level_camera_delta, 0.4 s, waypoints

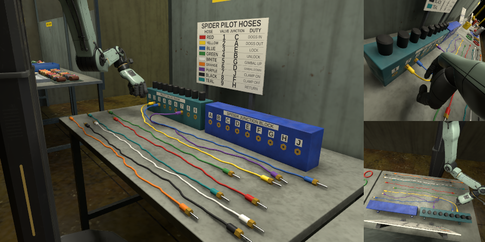R -242 316 1494, 2 99 17, 81 9 -58, 10, tips 22 35 129, 23 78 131, 8 52 89, -13 48 80. Base. Camera 415, 0 29 96, 100 0 0

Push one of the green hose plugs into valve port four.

R434507499500445504501t500500500i500500500m500500500r500500500
